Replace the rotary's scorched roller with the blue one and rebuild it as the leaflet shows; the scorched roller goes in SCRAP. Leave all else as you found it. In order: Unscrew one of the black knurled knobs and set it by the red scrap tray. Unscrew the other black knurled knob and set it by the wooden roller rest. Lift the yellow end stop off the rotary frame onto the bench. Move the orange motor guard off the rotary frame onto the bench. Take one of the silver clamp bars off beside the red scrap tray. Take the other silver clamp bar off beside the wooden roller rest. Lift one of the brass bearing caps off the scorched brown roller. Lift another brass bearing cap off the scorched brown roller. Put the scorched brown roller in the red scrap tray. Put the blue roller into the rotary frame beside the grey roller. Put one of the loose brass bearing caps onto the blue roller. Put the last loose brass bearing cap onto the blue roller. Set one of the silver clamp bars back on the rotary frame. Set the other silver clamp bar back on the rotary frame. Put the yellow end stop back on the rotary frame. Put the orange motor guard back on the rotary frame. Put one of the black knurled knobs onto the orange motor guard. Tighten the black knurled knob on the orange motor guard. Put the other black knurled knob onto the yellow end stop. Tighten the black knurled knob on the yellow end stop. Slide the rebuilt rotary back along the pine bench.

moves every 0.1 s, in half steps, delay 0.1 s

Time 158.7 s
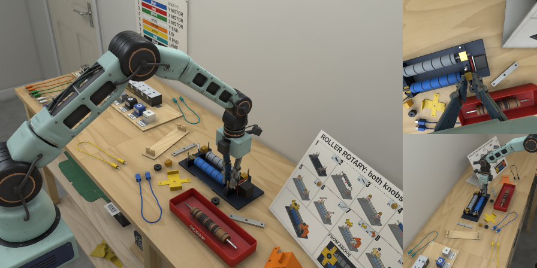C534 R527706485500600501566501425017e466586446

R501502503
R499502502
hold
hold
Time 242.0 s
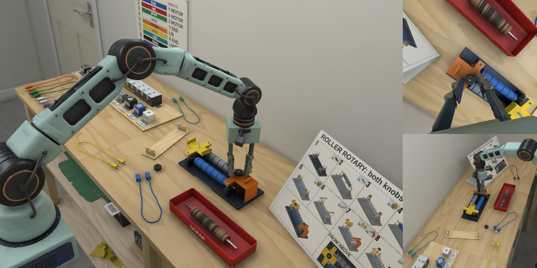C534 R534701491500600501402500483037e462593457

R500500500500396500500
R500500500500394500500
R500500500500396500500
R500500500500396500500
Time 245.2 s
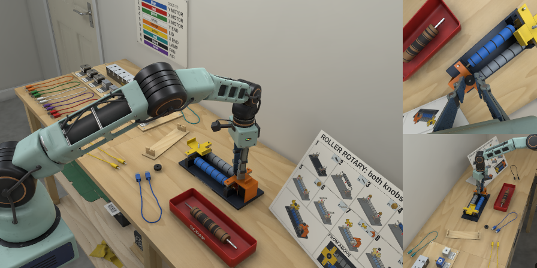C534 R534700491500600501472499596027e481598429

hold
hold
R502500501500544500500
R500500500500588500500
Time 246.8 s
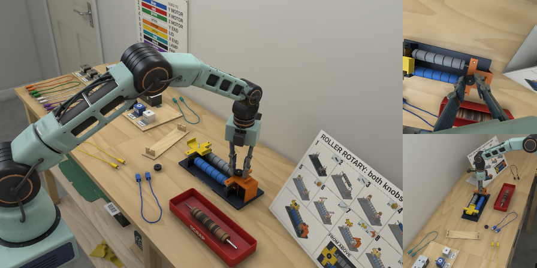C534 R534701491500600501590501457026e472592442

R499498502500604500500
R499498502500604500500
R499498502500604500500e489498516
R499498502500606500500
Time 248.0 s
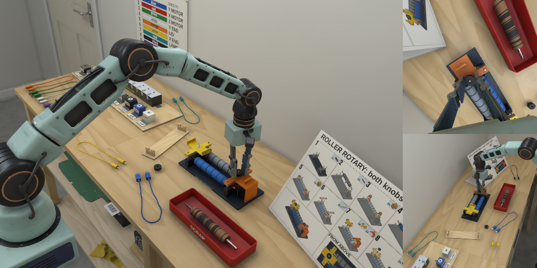C534 R534701491500600501405500468026e463593456

R501496503500604500500
R501496503500600500500
R501496503500582500500
R501496503500556500511
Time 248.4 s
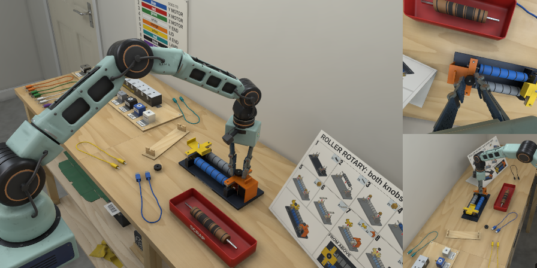C534 R534701491500600500411500546026e460595461

R501496503500530500500
R499498502500510500500
hold
hold
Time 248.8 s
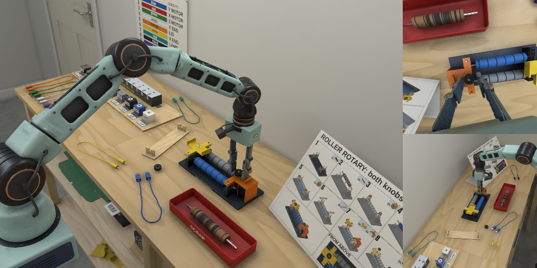C534 R534701492500600501426500568037e459596463

hold
R500500500500456500500
R500500500500412500500
R501500498500396500500
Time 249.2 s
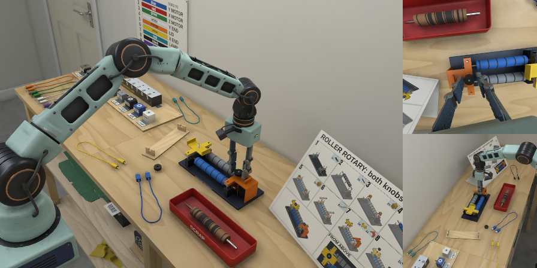C534 R534701492500600501418499557037e459595462

R501500498500396500500
R500500500500396500500
R500500500500396500500
R500500500500396500500
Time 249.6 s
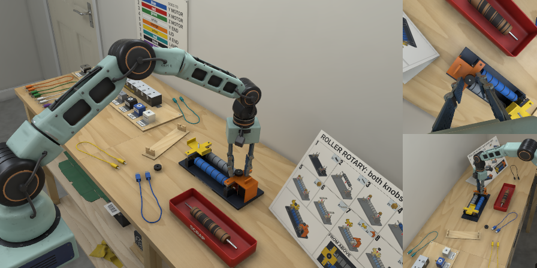C534 R534701492500600501402500482037e462593457

R500500500500394500500
R500500500500396500500
R501500498500396500500
R500500500500396500500
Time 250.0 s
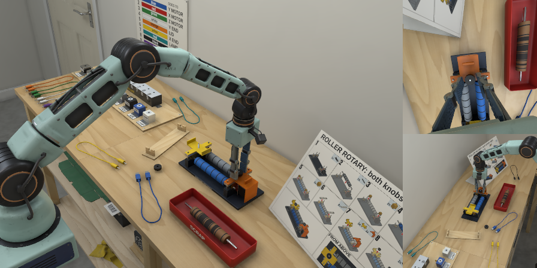C534 R534701492500600501444501417037e465592453

R500500500500398500500
R500500500500396500500
R498500499500396500500
R498500499500396500500
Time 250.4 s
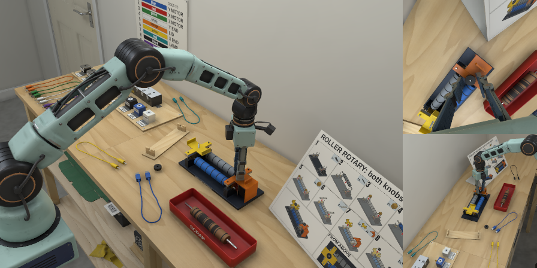C534 R534701491500600501519501402037e468592448

R500500500500396500500
R500502500499396502500
R500502500497396501500
R500500500500396500500
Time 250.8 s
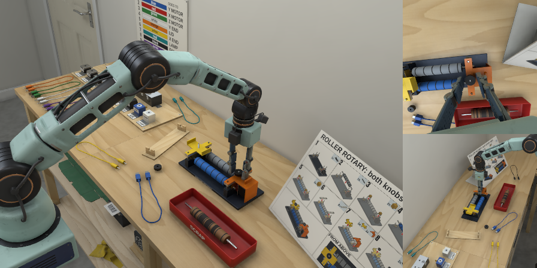C534 R534701491500600501583501445037e472592443

R500500500500396500500
R501500498500396500500
R500500500500396500500
R500500500500396500500
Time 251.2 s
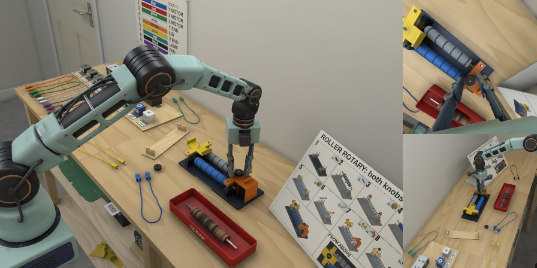C534 R534701491500600500599500510037e475593438

R500500500500396500500
R500502500500396500500e518514474
R500502500500396500500
R501500498500396500500
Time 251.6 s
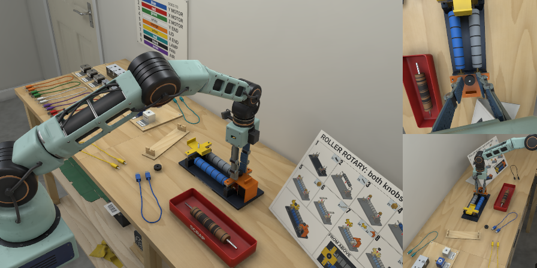C534 R534701491500600500554500584037e478595433

R500500500500400500500
R499500502500418500500
R500500500500442500500
R500500500500468500500
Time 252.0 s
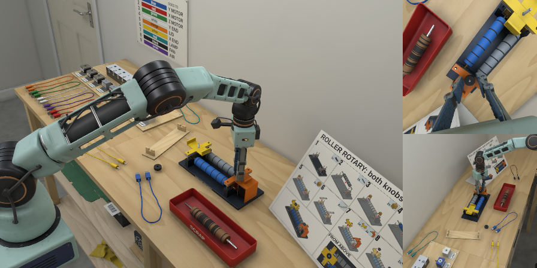C534 R534701491500600501486499599037e481598429

hold
hold
R500500500500500500463
hold
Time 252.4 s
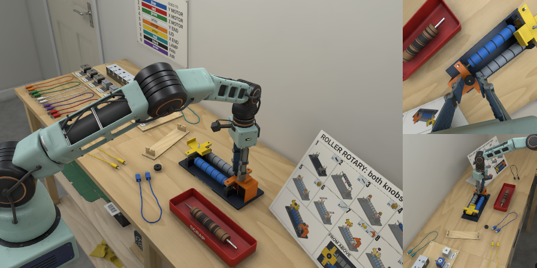C534 R534701491500600501472500596037e481598429

hold
hold
hold
hold
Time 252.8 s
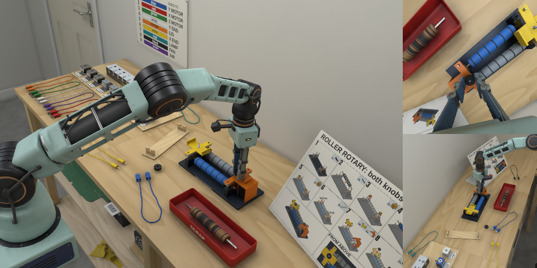C534 R534701491500600500472500596027e481598429

hold
hold
R500500500500544500500
R500500500500590500500
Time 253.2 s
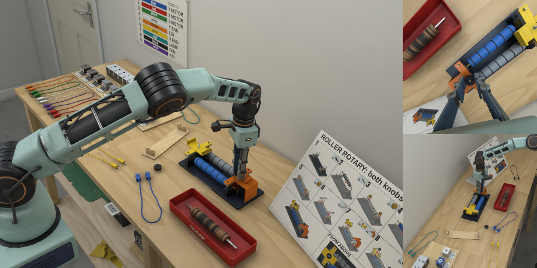C534 R534701491500600500472500596026e481598429

R500500500500604500500
R500500500500604500500
R500500500500606500500
R500500500500604500500
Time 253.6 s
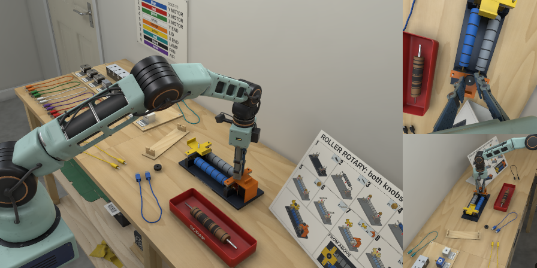C534 R534701491500600500533500594026e478596433

R500500500500604500500
R500500500501606498500
R500500500501604498500
R500498500500604500500
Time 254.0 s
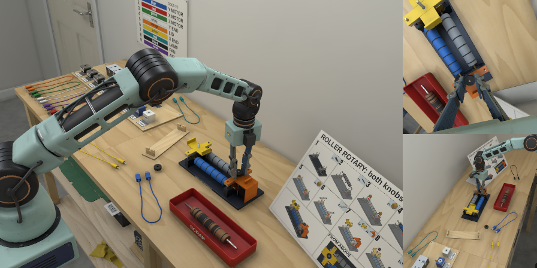C534 R534701491500600501594500533026e475594437

R499498502500606500500
R499498502500604500500
R499498502500604500500
R499498502500604500500
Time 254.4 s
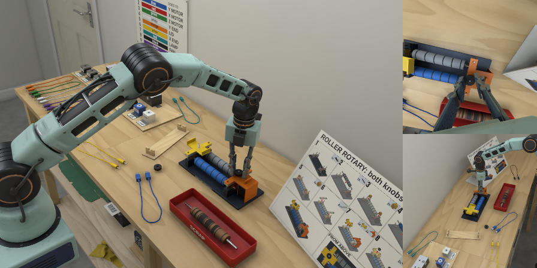C534 R534701491500600501590501456026e472592442

R499498502500604500500
R499498502500604500500
R499498502500604500500e489498516
R499498502500604500500
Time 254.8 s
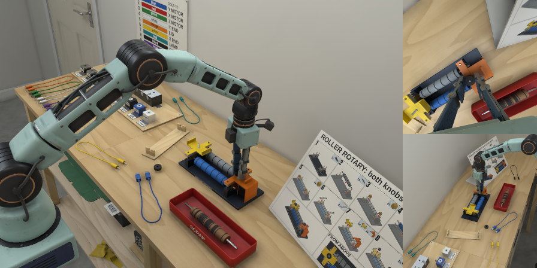C534 R534701491500600501541501409026e469592447

R499498502500604500500
R499498502500604500500
R499498502500604500500
R499498502500604500500
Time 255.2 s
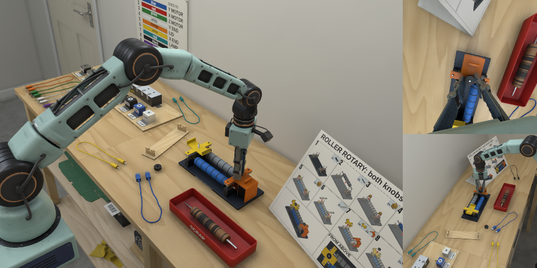C534 R534701491500600501465501406026e466592451

R499498502500606500500
R501498503500606500500
R501496503500604500500
R501496503500604500500
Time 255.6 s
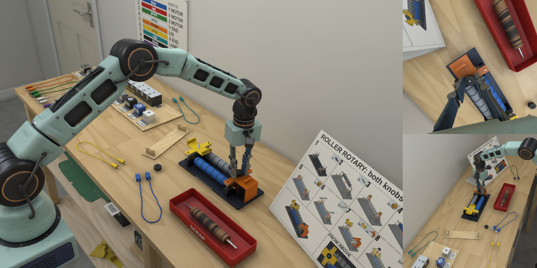C534 R534701491500600501408500460026e463593456

R501496503500604500500
R501496503500602500500
R501496503500582500500
R501496503500558500511
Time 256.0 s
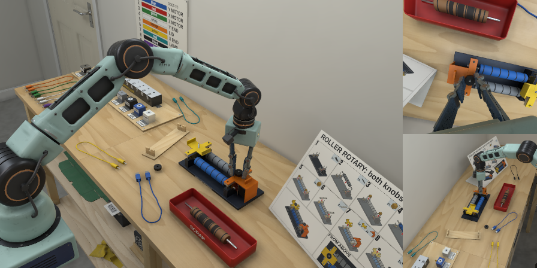C534 R534701491500600500411500545026e460595461

R501496503500532500500
R499498502500510500500
hold
hold
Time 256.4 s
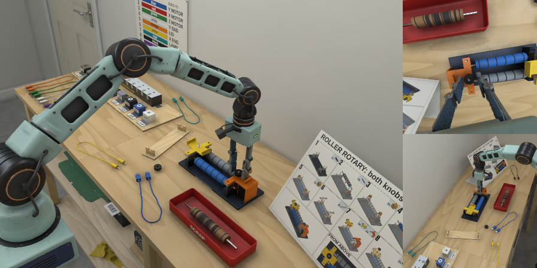C534 R534701492500600501426500568037e459596463

hold
R499500497500456500500
R499500497500412500500
R501500498500398500500
R500500500500396500500
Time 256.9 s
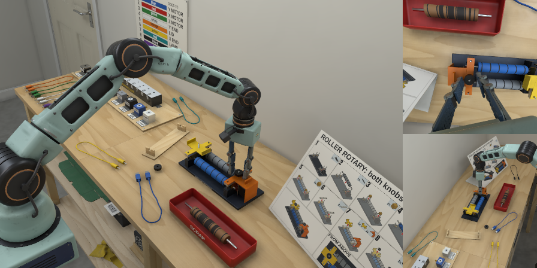C534 R534701491500600501409500540037e460595461

R500500500500396500500
R500500500500396500500
R500500500500396500500
R500500500500396500500
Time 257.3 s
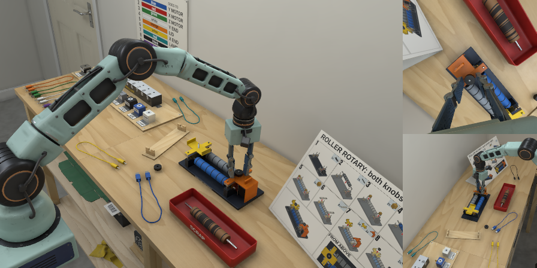C534 R534701491500600501404500473037e463593456

R500500500500394500500
R501502498500394500500
R500500500500396500500
R500500500500396500500
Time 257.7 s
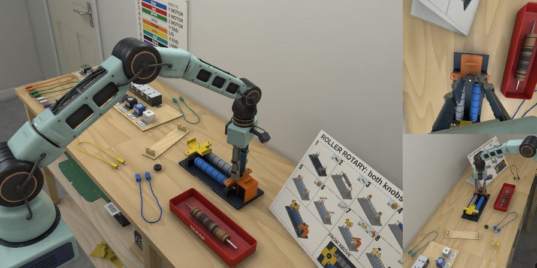C534 R534701491500600501452501412037e466592451

R500500500500396500500
R500500500500396500500
R500500500500396500500
R498500499500396500500
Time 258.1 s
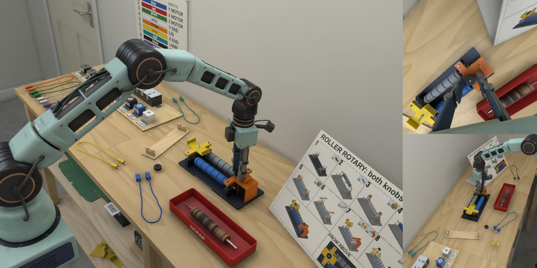C534 R534701491500600501538501408037e469592446

R500502500500396500500
R500502500498396499500
R500500500498396499500
R500500500499394502500
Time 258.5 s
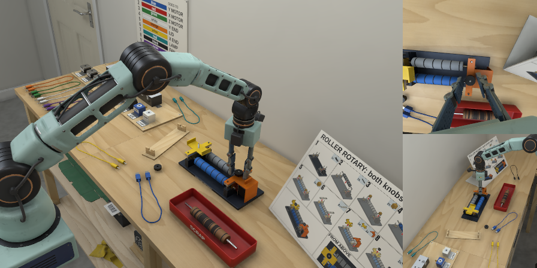C534 R534701491500600501592500461037e472592442

R501500498499396502500
R500502500500396500500
R498500499500396500500
R500500500500396500500
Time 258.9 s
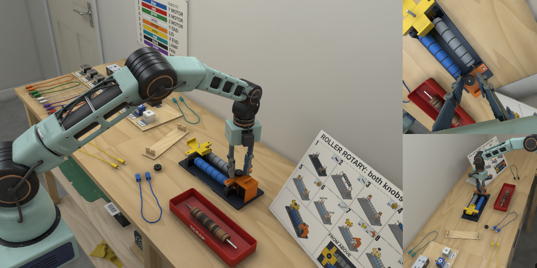C534 R534701491500600500595500530037e475594437

R502500501500396500500e518512474
R500502500500396500500
R501500498500396500500
R500500500500400500500
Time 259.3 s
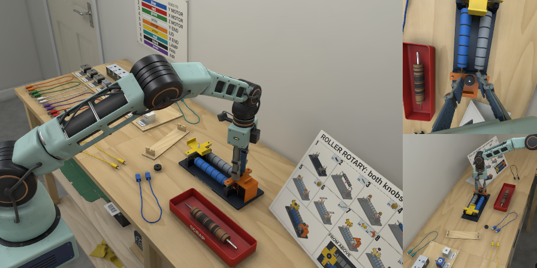C534 R534701491500600500537500593037e479596432

R499500502500418500500
R500500500500442500500
R500500500500468500500
hold
